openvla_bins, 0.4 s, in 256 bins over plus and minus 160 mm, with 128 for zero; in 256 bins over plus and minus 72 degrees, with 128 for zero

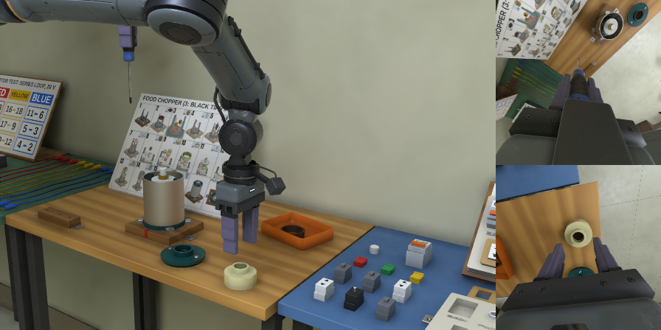R -15 145 1071, -1 96 27, -56 22 -80, 52. L -286 -295 1346, -2 96 27, -9 26 -96, 30. Base. Camera 514, 1 -96 -27

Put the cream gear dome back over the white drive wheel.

128 135 130 128 128 128 142 128 128 128 128 128 128 1 128 128 128
